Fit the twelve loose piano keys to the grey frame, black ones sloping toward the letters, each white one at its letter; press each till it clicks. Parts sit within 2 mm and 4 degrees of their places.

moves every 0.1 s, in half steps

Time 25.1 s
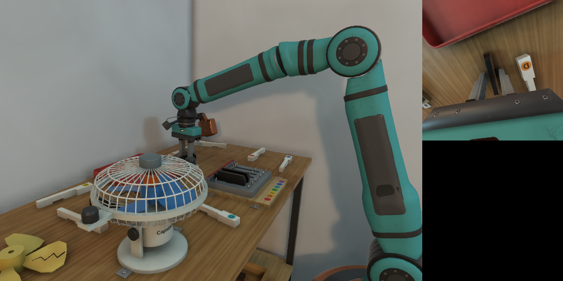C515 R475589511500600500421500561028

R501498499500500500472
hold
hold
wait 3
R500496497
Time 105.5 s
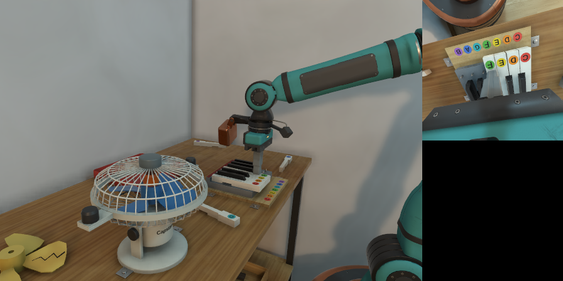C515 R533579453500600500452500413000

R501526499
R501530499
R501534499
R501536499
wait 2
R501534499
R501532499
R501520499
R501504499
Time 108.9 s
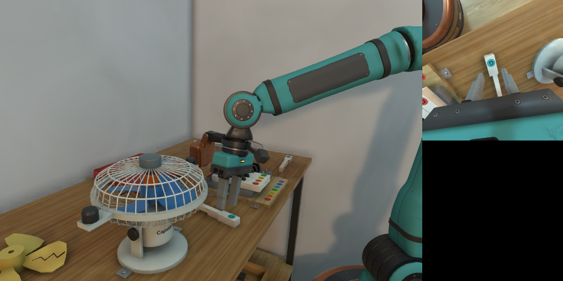C515 R507583407488598485438480424038

R497538494
R499526496
R500516497
hold
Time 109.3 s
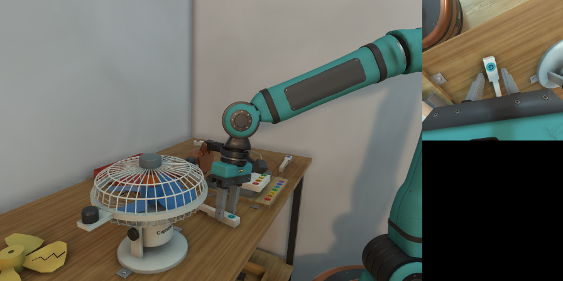C515 R507588407488598485438480424038

hold
hold
R501498501500500500462
hold
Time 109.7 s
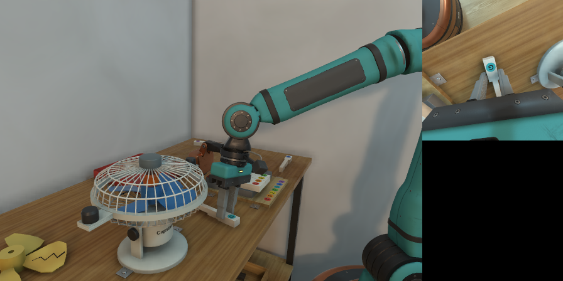C515 R507588407488598485438480424023

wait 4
R501496499
R501494499
R501482499
R503466500
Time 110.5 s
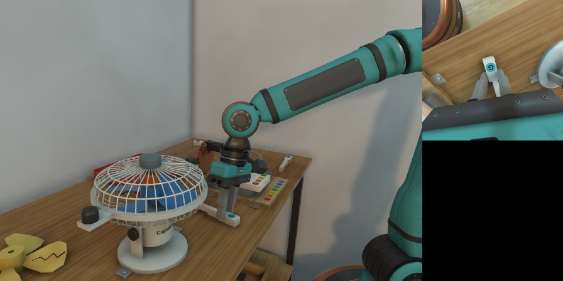C515 R507587407488598485437480424023

R503438500
R503410500
R501378501
R504360504
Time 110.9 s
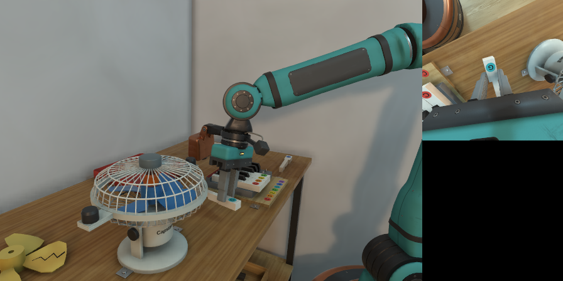C515 R507574407488598485438480424023

R509358513
R517372528500498500500
R532408552500494500500
R545446578500490500500
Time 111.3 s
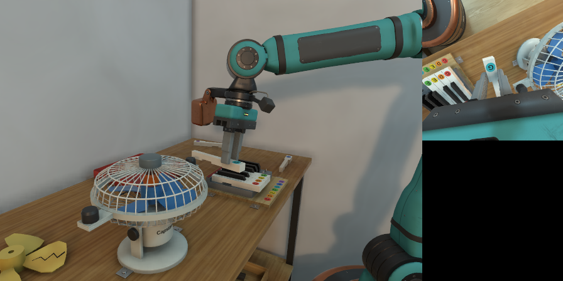C515 R509553411487598485438480424023

R562490606500488500500
R573520623500488500500
R580544633501488499500
R580556636501486499500
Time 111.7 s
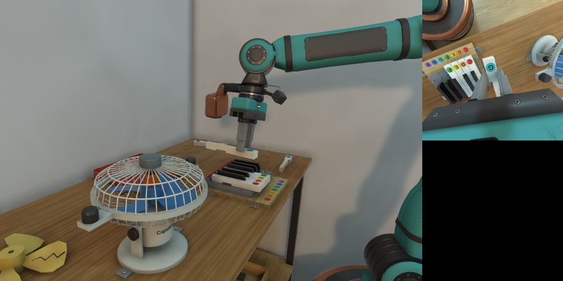C515 R520554430488598483444479420023

R577564633501486499500
R572568624503486500500
R562566606503490500500
R551562584503492500500
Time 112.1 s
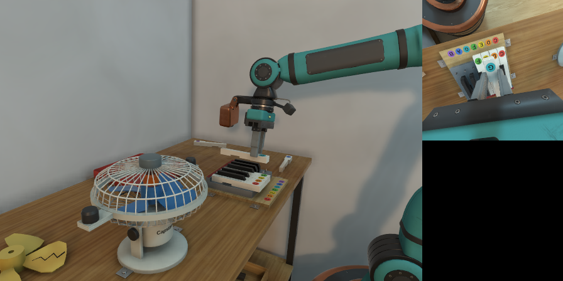C515 R532565450490598482450479416023

R535550555
R521538532501496499500
R511522515
R505512506
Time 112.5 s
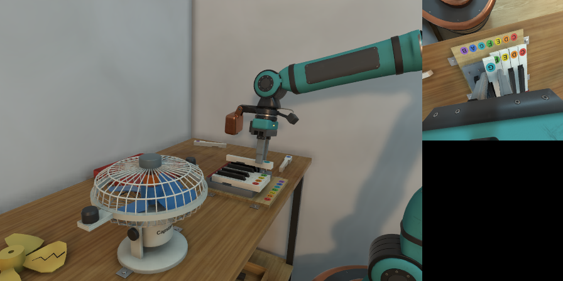C515 R536572458491598482452480414023

hold
hold
hold
R503504500
R503512500501500499500
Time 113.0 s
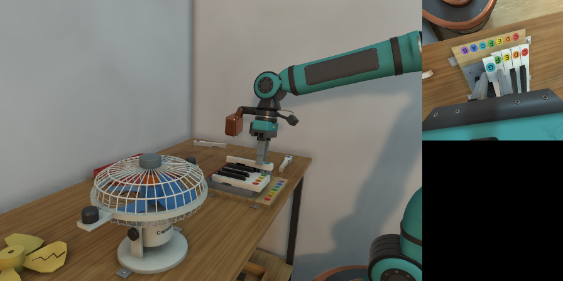C515 R536573458491598482452480414023

R503518500
R500522500
R500522500
R501520499
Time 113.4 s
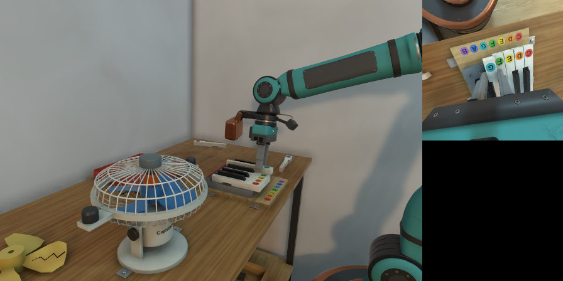C515 R536576458491598483452481414023

R501516499
R501512499
hold
hold
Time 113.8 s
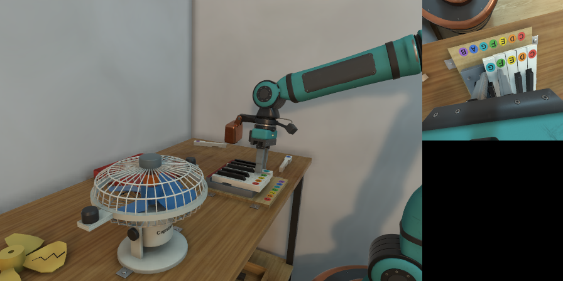C515 R536579458491598483452481414023

hold
hold
R503498500501500501510
R503498500501500501506
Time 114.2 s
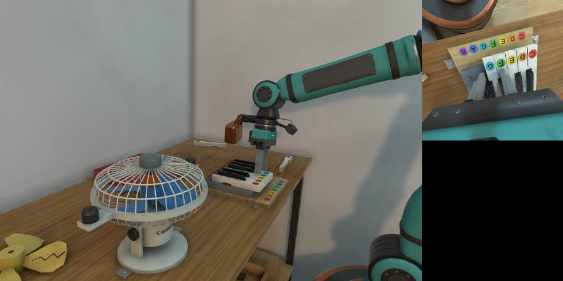C515 R536579458491598483452481414032

hold
hold
R500492500506500497500
R499482501513500493500
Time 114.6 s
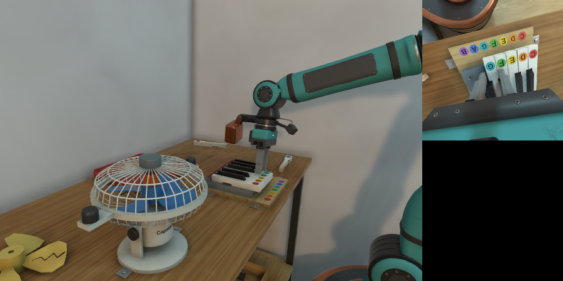C515 R536579458492598485452483414029

R499476501522500488500
R499482501527500485500
R500490500525500488500
R501496499514500492500
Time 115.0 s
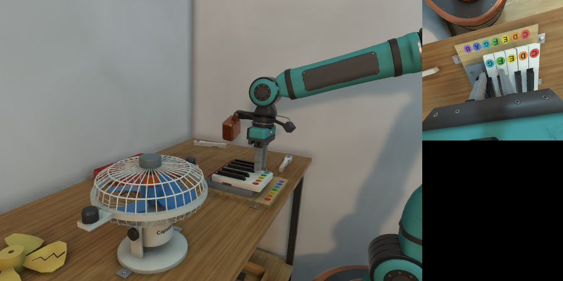C515 R536576459499600498451498413029

hold
hold
hold
R501498499500500500471
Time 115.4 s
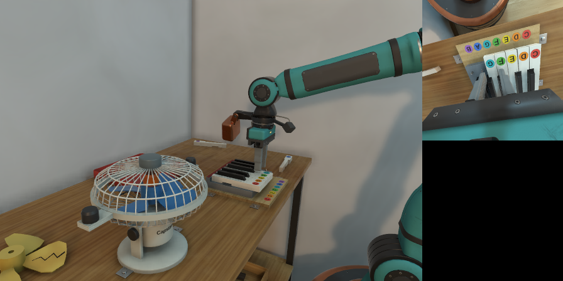C515 R536576459500600500451500413027

hold
hold
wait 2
R501506501
R501516501
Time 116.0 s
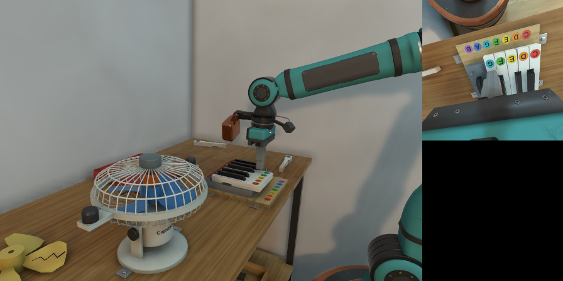C515 R536576459500600500451500413000

R501524499
R501528499
R501526499
R501532499
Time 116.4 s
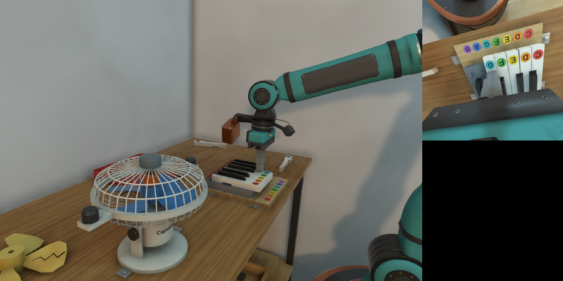C515 R536579459499600500451500413000

R501534499
R501536499
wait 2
R501534499
R501530499
R501520499
R503502500
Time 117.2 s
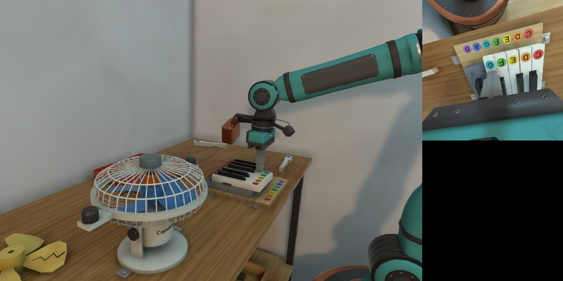C515 R536579459500600500451500413000

R504472502500498500500
R507438505500494500500
R514410515500486500500
R523408528500476500500
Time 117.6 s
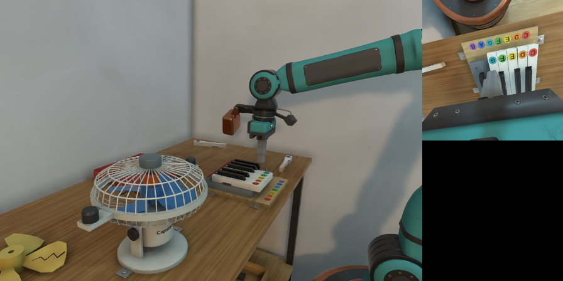C515 R537569460500600500456500410000

R534432548500458500500
R546460567500444500538
R556486581500430500500
R563506592500422500500
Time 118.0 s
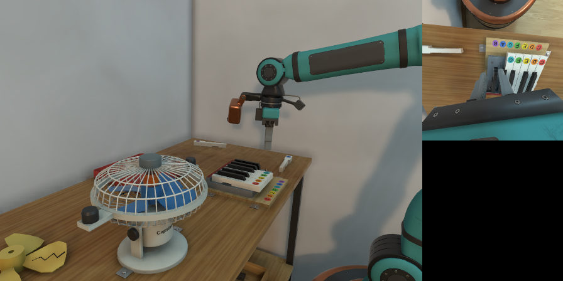C515 R544563471500600499487499401036

R567516596501418499500
R567520599501418499500
R567520599501416499500
R567520599501416499500
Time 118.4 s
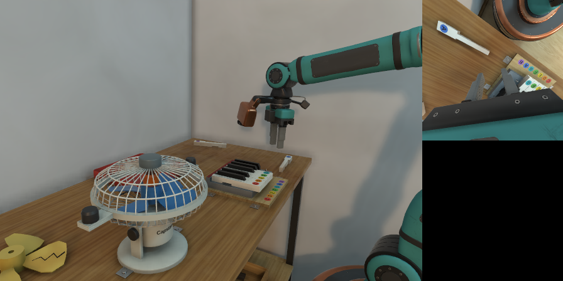C515 R555566488500600499535499406038

R567520599503416500500
R568522597503418500500
R566524595501420499500
R562526590501426499500
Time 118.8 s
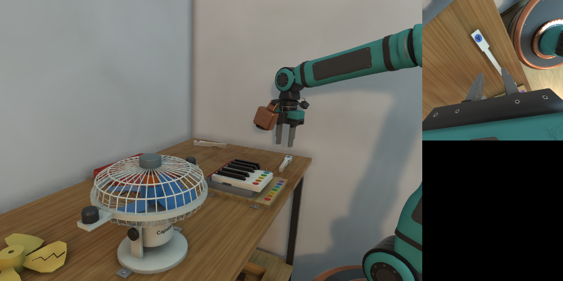C515 R566570504499600499574500433038

R551530576501436499500
R540534558501450499500
R527532538501468499500
R516528520501482499500
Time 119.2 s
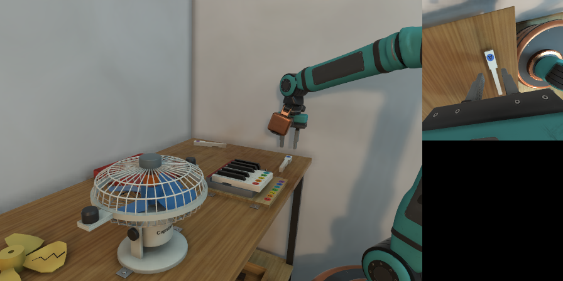C515 R572576513500600500590500456038

R508518509
R504510502
hold
R501500499
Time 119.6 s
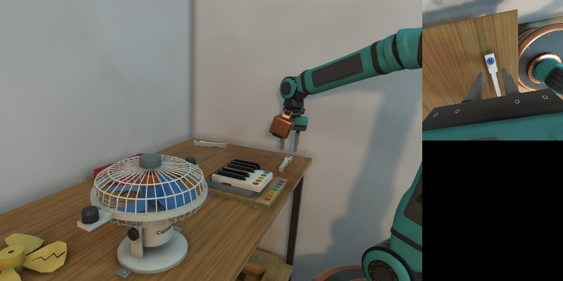C515 R573578514500600500590500457038

hold
hold
R501508499
R500518497
R500530497
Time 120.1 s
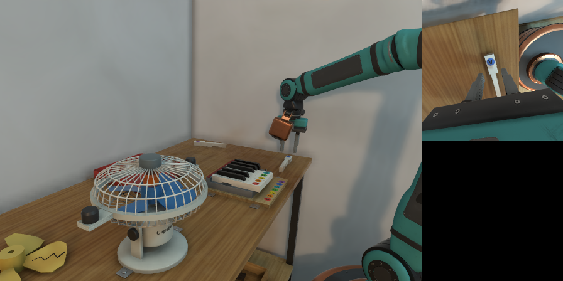C515 R573580514500600500590500457038

R500536497
R500536500
R501534499
R501524499
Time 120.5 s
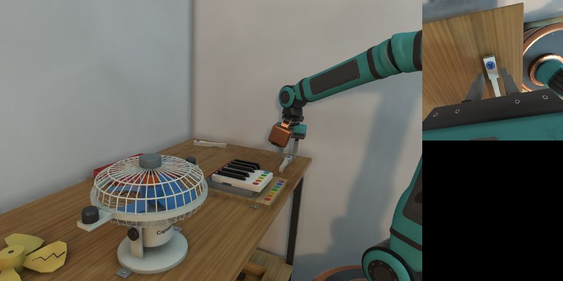C515 R573586514500600500590500457038

R501514499
hold
hold
hold
R501498499500500500462
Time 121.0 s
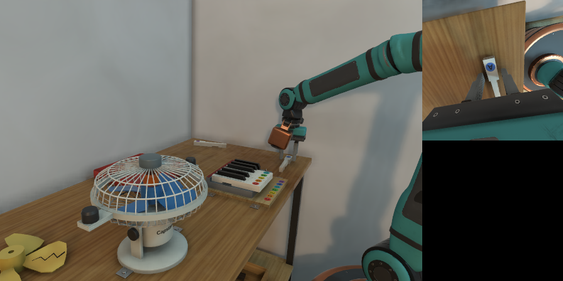C515 R573588514500600500590500457038

hold
hold
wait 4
R500496497
R499488496500502500500
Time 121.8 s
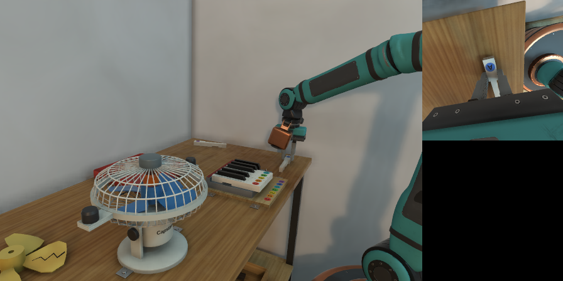C515 R573588514500600500590500457021

R496478490500508500500
R488462478500518500500
R479450465501530501500
R468438448501546501500
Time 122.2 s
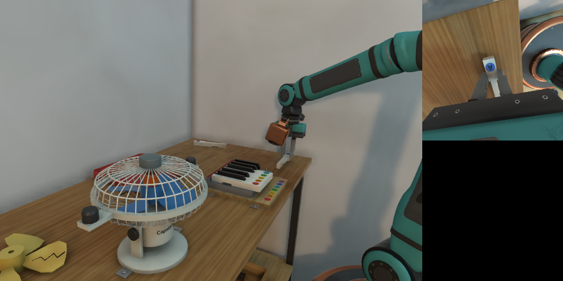C515 R571583511500600500586500449021

R459432432500560500500
R452432422499570501500
R447436416499576501500
R445446414499580501500
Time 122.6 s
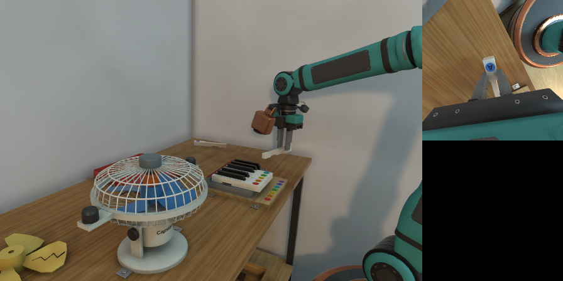C515 R563572500500600500561500421021

R445458412499580501500
R445474412499580501500
R445486412499580501500
R443496411501580501500
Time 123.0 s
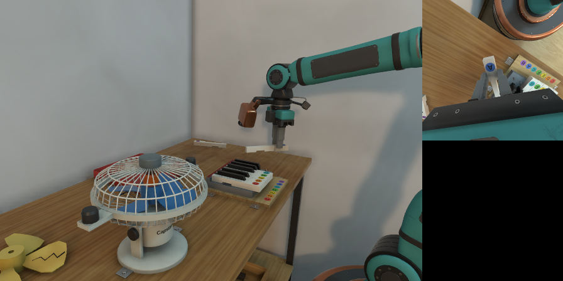C515 R554567485501600500519500402021

R444502413501580501500
R447508416500578503500
R451512420499572501500
R457516433499562501500
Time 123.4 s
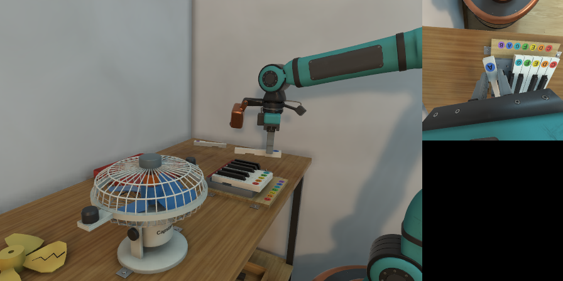C515 R544568471500600501474501403021

R467520446499548501500
R477520464499532501500
R488516478499520501500
R495510488
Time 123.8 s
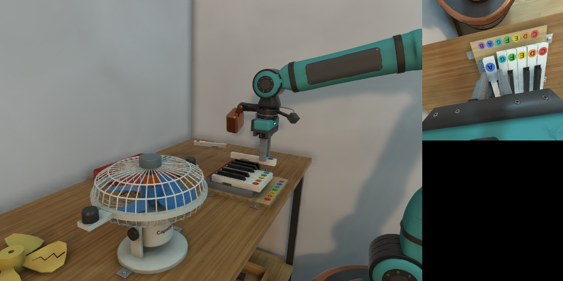C515 R540571464500600500453500412021

R499506496
hold
R501500499
hold
hold
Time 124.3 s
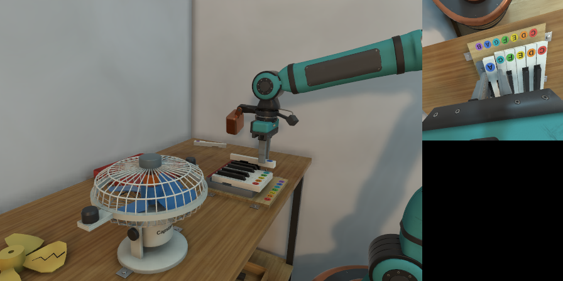C515 R539572463500600500451500413021

R501504499
R503510500
R503518500
R503520500
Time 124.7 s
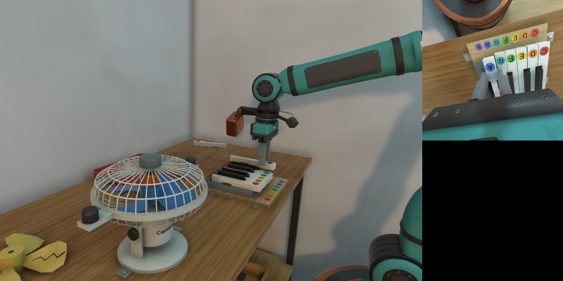C515 R539574463500600500451500413021

R501522499
R500520500
R500516500
R501512499
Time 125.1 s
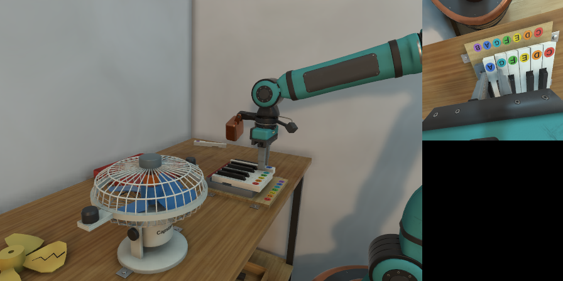C515 R539578464500600500451500413021

hold
hold
hold
hold
R501498499500500500510
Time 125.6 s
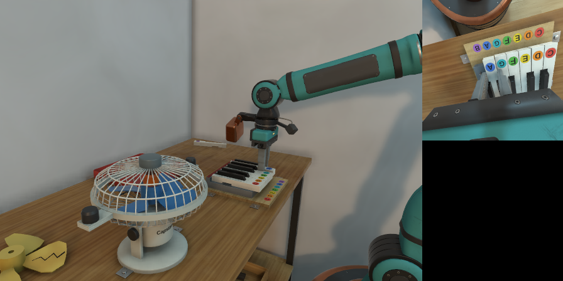C515 R539578463500600500451500413021

R501498499500500500507
hold
hold
R500494500
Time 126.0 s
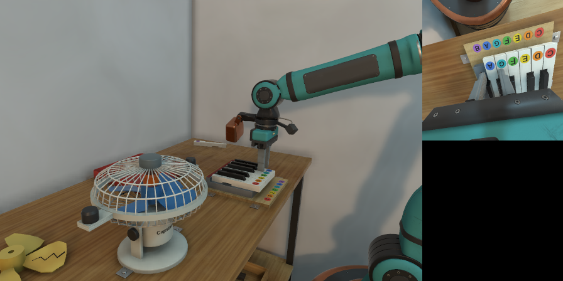C515 R539578463500600500451500413028

R499484501
R499482501
R499484501
hold
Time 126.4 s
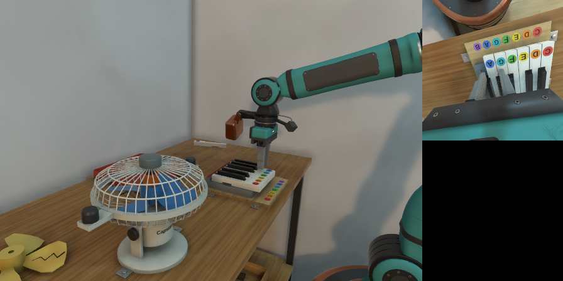C515 R539576464500600500451500413028

hold
hold
R501498499500500500471
hold
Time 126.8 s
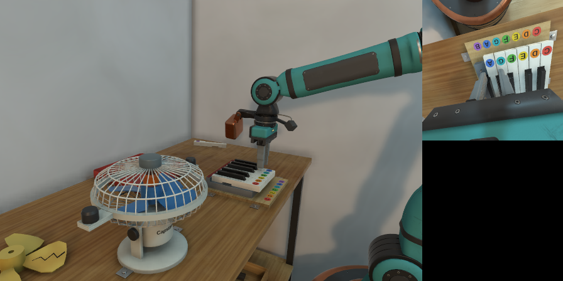C515 R539576464500600500451500413016

hold
hold
R503504500
R503512500
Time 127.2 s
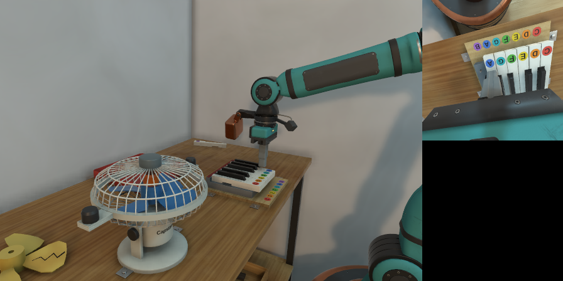C515 R539576464500600500451500413000

R503522500
R501526499
R501526499
R501528499
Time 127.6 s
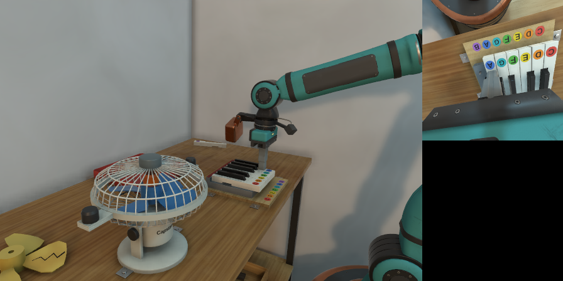C515 R539579464500600500451500413000

R501532499
R501534499
hold
R501536499
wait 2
R501534499
R501530499
R501520499
R501502499
R501472501
R498438504500504500500
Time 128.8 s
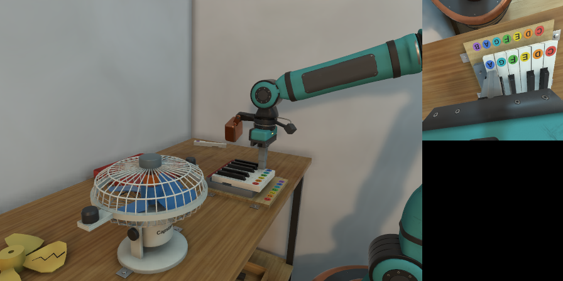C515 R538577464500600500451500413000

R494410517500514500500
R488404531500524500500
R477428551500542500500
R466454569500556500538
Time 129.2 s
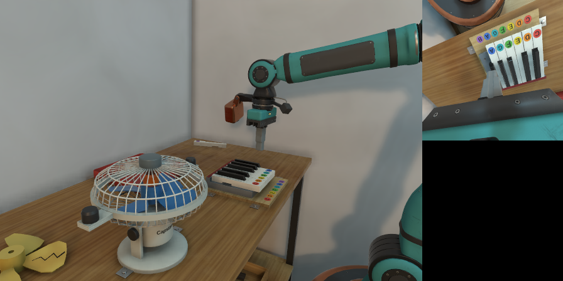C515 R536563470500600500438500422000

R458480588500570500500
R454496597500578500500
R454506603501582499500
R451510606501582499500
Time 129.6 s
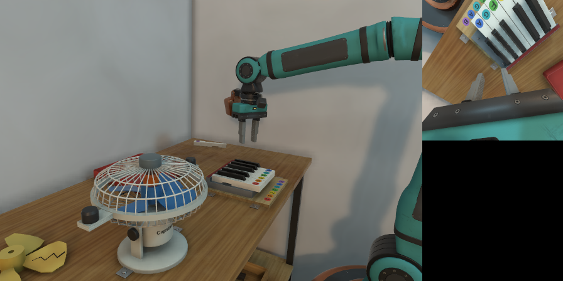C515 R528563486500600499410500457038

R451510606501582499500
R451510606503584500500
R449510604503584500500
R449510604501584501500
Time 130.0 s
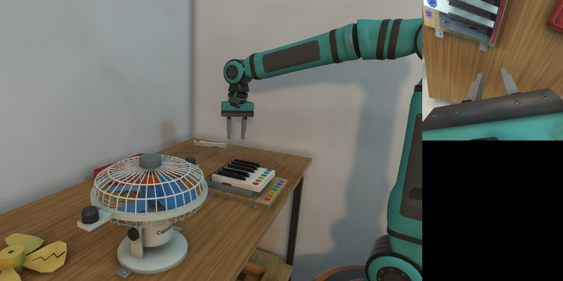C515 R519565504500600500400500504038

R449512604500582500500
R449512604500582500500
R449512604501582499500
R451510603501584499500
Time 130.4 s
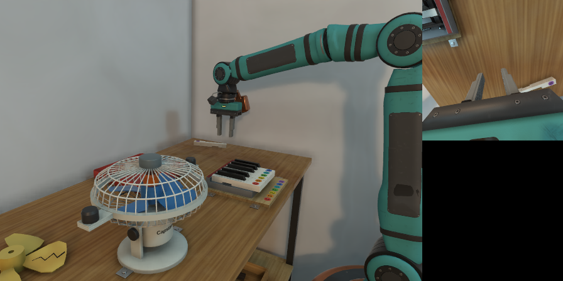C515 R511567521500600499413500550038

R451510603503584500500
R451510603501584501500
R449510604501582501500
R449510604500582500500
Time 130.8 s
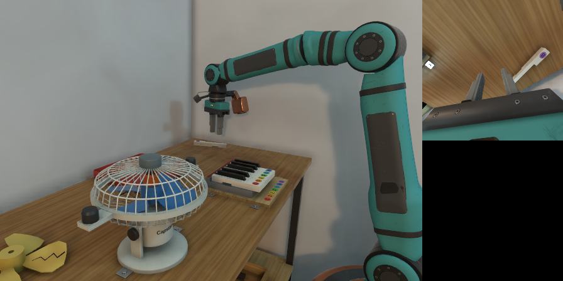C515 R502569539500600500447500585038

R449510604500584500500
R451512603500582500500
R452514599501580501500
R457516592501574499500
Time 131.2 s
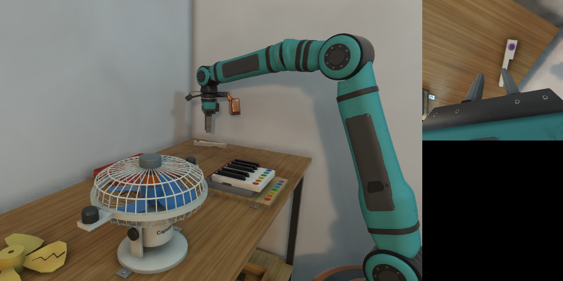C515 R494571557500600500492500600038

R463522575501562499500
R469526558500548500500
R480526537501532501500
R491524522501518501500
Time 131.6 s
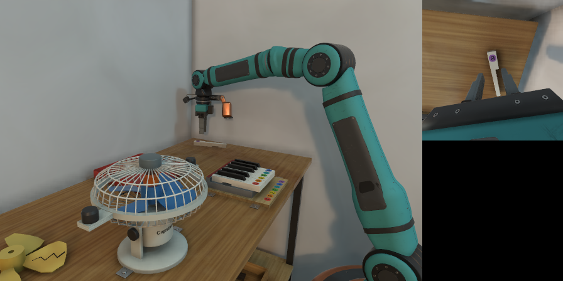C515 R489576567500600499520500598038

R497514508
R501508501
R501502499
hold
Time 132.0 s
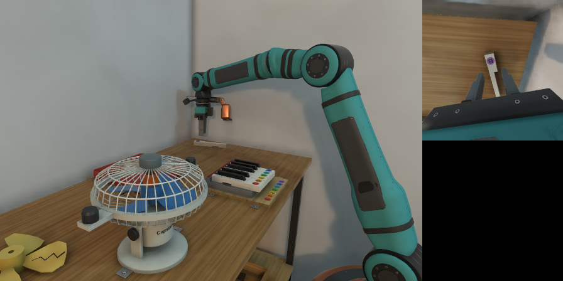C515 R488578567500600500521500598038

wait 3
R500496497
hold
hold
R500506497500502500500
R500516497
R499528496
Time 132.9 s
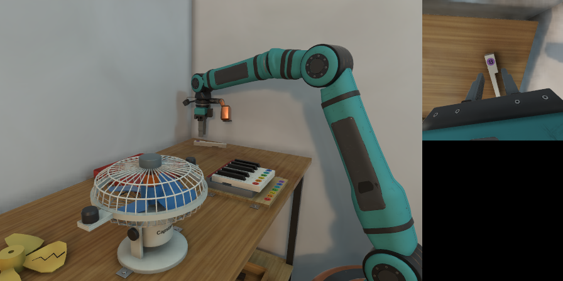C515 R488580567500600500522500598038

R499536496
R500536497
R501532499
R501520499
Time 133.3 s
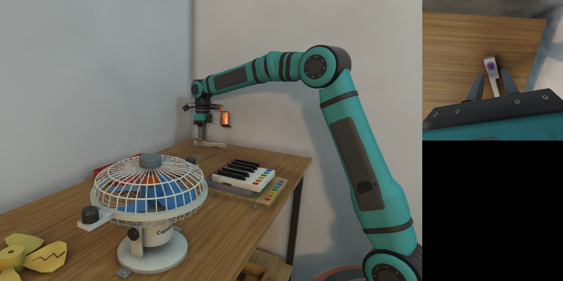C515 R488586567500600500522500598038

R502512496
R502504496
hold
hold
R501496499500500500462
